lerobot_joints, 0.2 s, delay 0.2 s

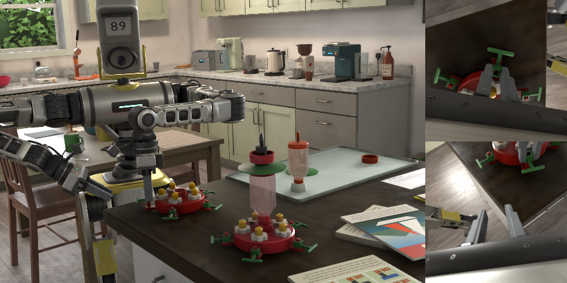R joints 114 78 -138 134 -55 24 -60, 323 -131 32, 17 80 -57, 98 -20 0, 31. L joints 90 7 -88 86 -90 92 -25, 426 -39 44, 0 0 -100, -97 23 0, 15. Torso joints 407. Base. Camera 1742 -346 486, -91 34 -22, 36 93 -5
{"right_j1.pos": 113.9, "right_j2.pos": 78.3, "right_j3.pos": -137.8, "right_j4.pos": 134.1, "right_j5.pos": -54.9, "right_j6.pos": 23.8, "right_j7.pos": -59.6, "right_grip.pos": 28, "left_j1.pos": 90.1, "left_j2.pos": 7.2, "left_j3.pos": -87.9, "left_j4.pos": 85.5, "left_j5.pos": -90.1, "left_j6.pos": 92.0, "left_j7.pos": -24.9, "left_grip.pos": 13, "t1.pos": 406.9, "forward.pos": 0.0, "left.pos": 0.0, "turn_left.pos": 0.0}

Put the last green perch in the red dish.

{"right_j1.pos": 113.8, "right_j2.pos": 78.3, "right_j3.pos": -137.7, "right_j4.pos": 134.1, "right_j5.pos": -54.8, "right_j6.pos": 23.8, "right_j7.pos": -59.6, "right_grip.pos": 28, "left_j1.pos": 89.8, "left_j2.pos": 7.2, "left_j3.pos": -88.2, "left_j4.pos": 85.4, "left_j5.pos": -90.4, "left_j6.pos": 91.7, "left_j7.pos": -25.0, "left_grip.pos": 6, "t1.pos": 406.8, "forward.pos": 0.0, "left.pos": 0.0, "turn_left.pos": 0.0}
